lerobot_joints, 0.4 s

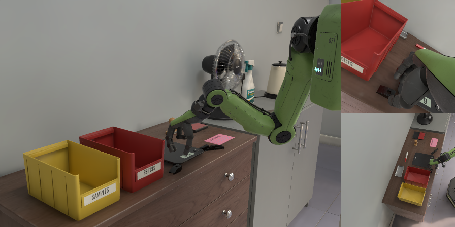R joints -2 23 130 -99 53, 429 -282 81, 6 10 -99, 72 -69 -3, 36, tips 15 22 124, 24 73 125, 6 72 125, -10 40 66. Torso joints 709. Camera 589 785 484, -12 -96 -25, -99 12 1
{"j1.pos": -1.9, "j2.pos": 22.9, "j3.pos": 129.5, "j4.pos": -98.8, "j5.pos": 52.6, "grip.pos": 37, "thumb_x.pos": 15.1, "thumb_y.pos": 21.5, "thumb_z.pos": 124.4, "index_x.pos": 23.5, "index_y.pos": 72.6, "index_z.pos": 125.2, "middle_x.pos": 5.9, "middle_y.pos": 72.5, "middle_z.pos": 125.3, "ring_x.pos": -10.2, "ring_y.pos": 40.2, "ring_z.pos": 66.0, "t1.pos": 708.8}

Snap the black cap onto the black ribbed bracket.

{"j1.pos": -1.1, "j2.pos": 23.0, "j3.pos": 130.5, "j4.pos": -100.6, "j5.pos": 52.3, "grip.pos": 38, "thumb_x.pos": 15.0, "thumb_y.pos": 21.4, "thumb_z.pos": 124.4, "index_x.pos": 23.5, "index_y.pos": 72.1, "index_z.pos": 125.2, "middle_x.pos": 5.9, "middle_y.pos": 72.6, "middle_z.pos": 125.4, "ring_x.pos": -10.2, "ring_y.pos": 40.1, "ring_z.pos": 65.4, "t1.pos": 676.8}
